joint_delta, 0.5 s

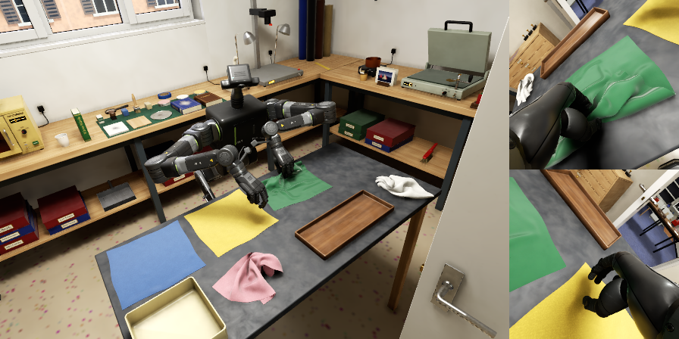R joints 101 61 -76 108 78 -71 28, 542 -252 70, 0 0 -100, 94 35 -1, 30, tips 15 24 124, 24 69 125, 6 69 125, -10 40 66, -21 39 59. L joints 108 18 -91 126 61 -96 104, 408 -11 19, 0 0 -100, -100 5 0, 0, tips 14 -40 123, 16 -55 125, 3 -54 124, -13 -58 120, -27 -51 109. Torso joints 175. Base. Camera 1325 -757 823, -71 46 -54, 58 81 -8

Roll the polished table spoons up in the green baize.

R500500500500500500500501t500500500m500500500r500500500l500500500 L500500500500500500499543t501526502i505478500m501479501r500482501l498476501 B500500500
